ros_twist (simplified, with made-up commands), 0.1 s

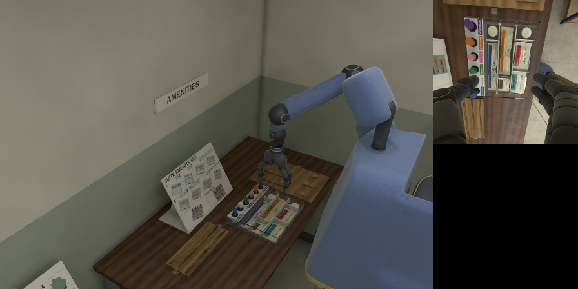R 532 -369 218, 0 0 -100, -100 0 0, 109, tips 0 -67 177, 15 65 178, -15 65 179. Base. Camera -95 1083 1365, 47 -72 -52, -84 -55 0

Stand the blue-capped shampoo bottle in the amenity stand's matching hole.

finished: true
